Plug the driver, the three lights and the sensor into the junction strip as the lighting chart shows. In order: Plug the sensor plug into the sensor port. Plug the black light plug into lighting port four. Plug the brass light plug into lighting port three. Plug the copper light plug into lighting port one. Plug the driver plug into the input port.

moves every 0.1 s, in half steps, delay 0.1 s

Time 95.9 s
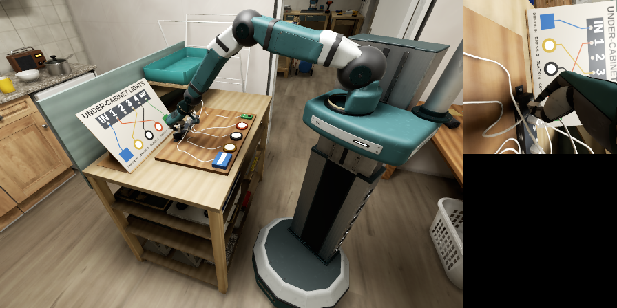C538 R430640483500587550402510482001t516534624i516557625m507545563e512525439

R502508501498498490500t503522491i505477489
R504512502498500495500
R506516501
R506518501
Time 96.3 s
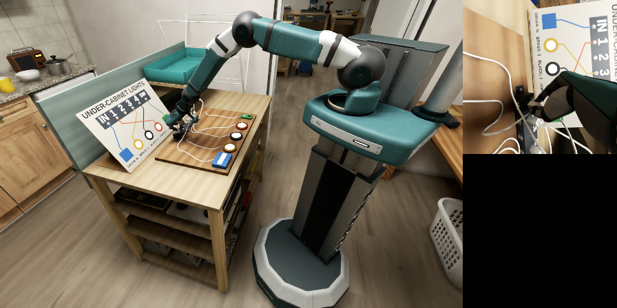C538 R430640483502587549403513481001t516535624i516557625m507545563e512526439

R507520499
R509522500t502522492m500500499
R509524500
R508524502
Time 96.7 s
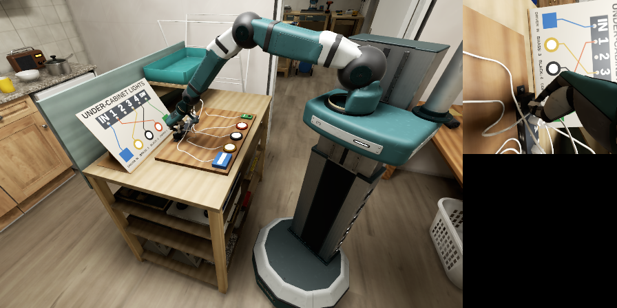C538 R430641483502587549403513482000t516536623i516557625m507545563e512527439

hold
hold
hold
R504508502
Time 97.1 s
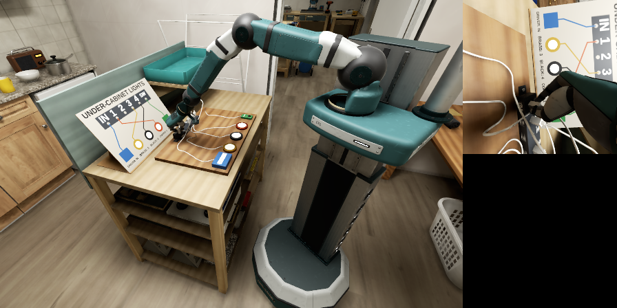C538 R431642483502587549403513482000t516536624i516558625m507545563e512528439

R501500503
R501498503
R501496503
R501496503
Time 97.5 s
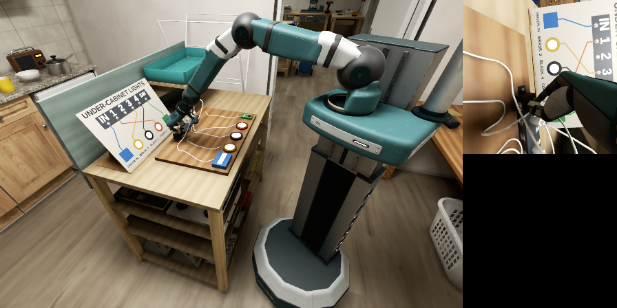C538 R430641483503587549403513482001t517535624i516557625m507545563e512527439

hold
hold
R504504502
R506510501
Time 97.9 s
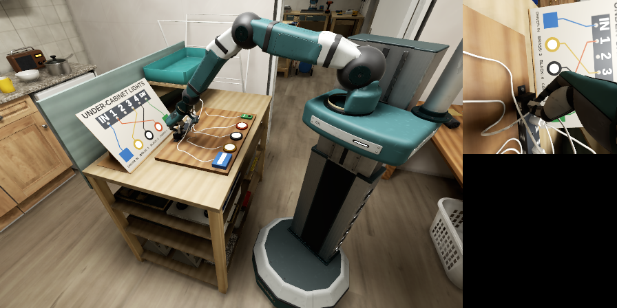C538 R430641483503587549403514482001t517535624i516557625m507545563e512527439

R506512501
R506516501
R507518504
R507520504
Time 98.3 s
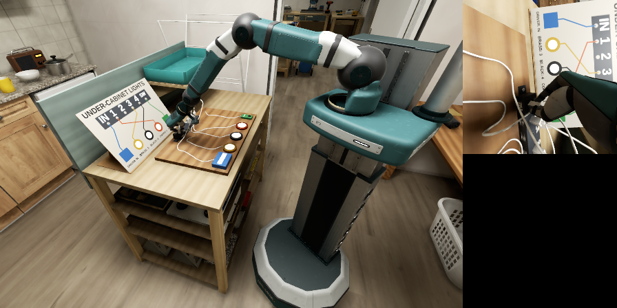C538 R431642483502587549403513482000t516536624i516557625m507545563e512527439

hold
hold
R504510502
R501500503
R501498503
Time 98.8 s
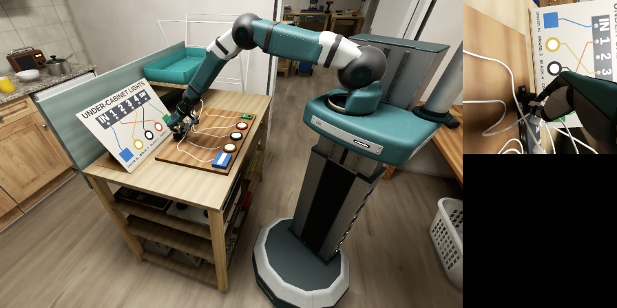C538 R431642483502587549403513482000t516536624i516558625m507545563e512528439

R501496503
R503496504
hold
hold
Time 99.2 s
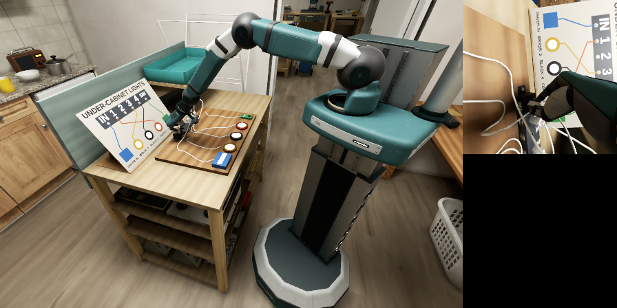C538 R430641483503587549403514482001t517536624i516557625m507545563e512527439

hold
R504504502
R504510500
R506512501
R506516501
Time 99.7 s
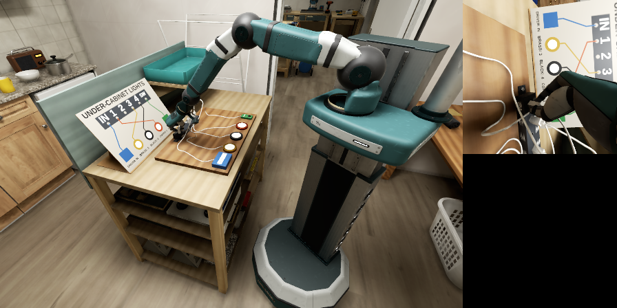C538 R430642483503587549403513482000t517536624i516557625m507545563e512527439

R506518501
R508520502
hold
hold
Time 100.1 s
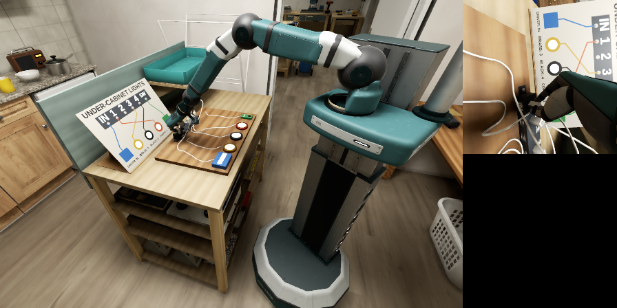C538 R431642483502587549403513482000t516536624i516558625m507545563e512528439

R503510504
R501500503
R501498503
R501496503
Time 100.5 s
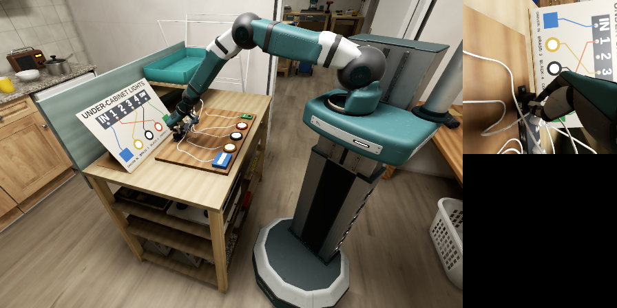C538 R430642483503587549403513482001t517536624i516557625m507545563e512527439

hold
hold
hold
R499498502
hold
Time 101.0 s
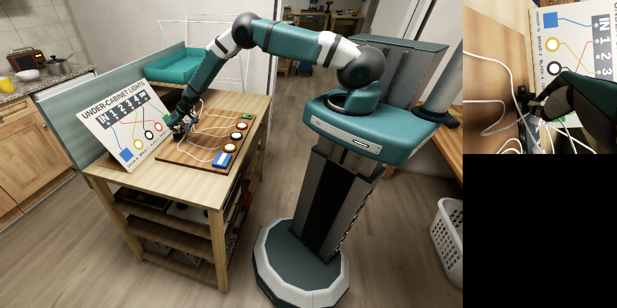C538 R430641483503587549403514482001t517536624i516558625m507545563e512527439

hold
R499500502
R499502502
R501506503
R503510504
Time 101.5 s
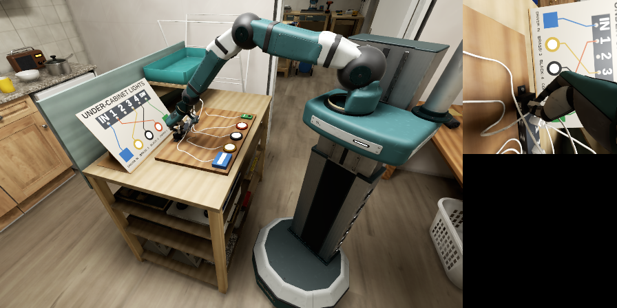C538 R430642483503587549403514482001t517535624i516557625m507545563e512527439

R503514504
R504518502
R504518502
hold
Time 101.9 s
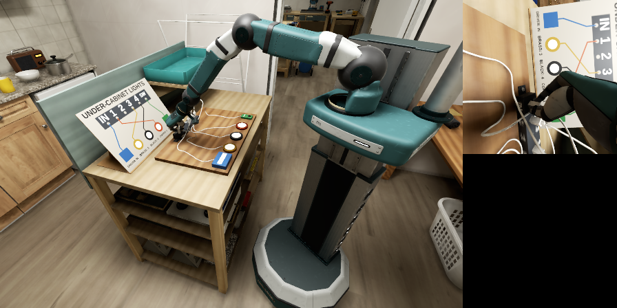C538 R430642483502587549403513482001t516535624i516557625m507545563e512528439

hold
R501508503t501519492i504480491m500500501
R499502502t500507497i501493497m500499505
R499502502t499492500i500508500m499499509
R500500500t499488501i499514501m499499506
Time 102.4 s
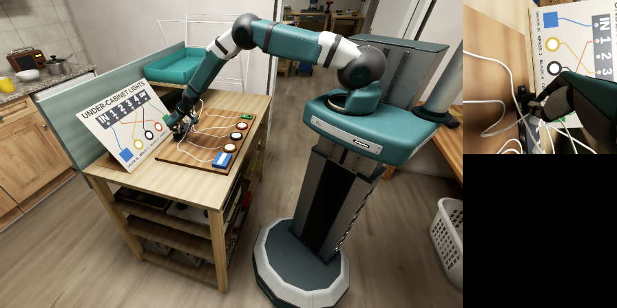C538 R430642483503587549403514482001t516534624i516557625m507544565e512528439

R500490496t498486501i499516501
R499476488502498501500t499491500i499510500m500500502
R501462480502496501500t500497500i500503500
R502454472502496501500m500500502
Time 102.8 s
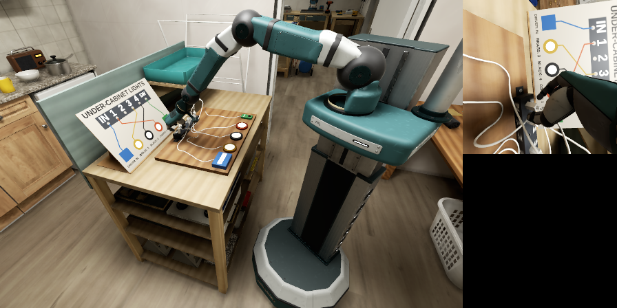C538 R430639482502587549403513481021t515522624i515573625m506543571e512525438

R511444463500496500500i500499500m500500502
R524436456500496500500m500500502
R540434450500496500500m500500502
R555438447500496500500
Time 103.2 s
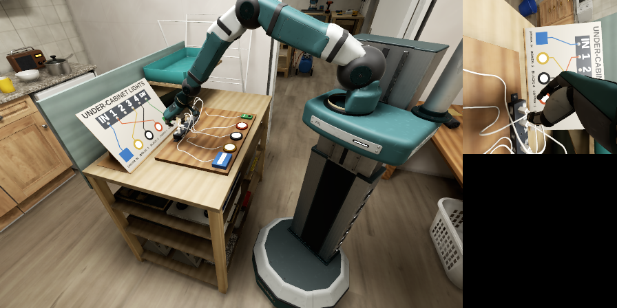C538 R433626474499587549403512477020t515522625i515572625m506543573e515513434

R568446448499496497500
R575456452499496497500
R565470463
R551480474
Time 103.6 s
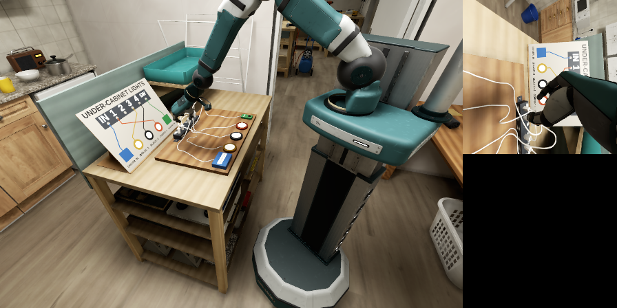C538 R447615463498587550404513474020t515522625i515572625m506543574e523495428

R529492487
R509498495
hold
hold
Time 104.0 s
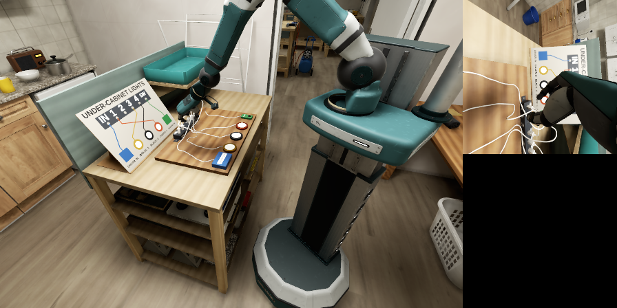C538 R452614460498587549404513474020t515522625i515572625m506543574e526490426

R502500501
hold
hold
hold
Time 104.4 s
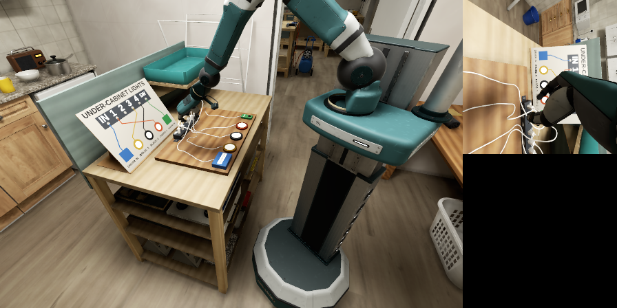C538 R452614460499587549404513474020t515522625i515572625m506543574e526490426

hold
hold
hold
hold
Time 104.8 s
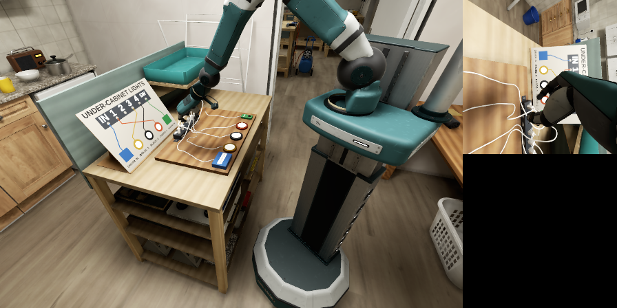C538 R452614460499587549404513474020t515522625i515572625m506543574e526490426

done
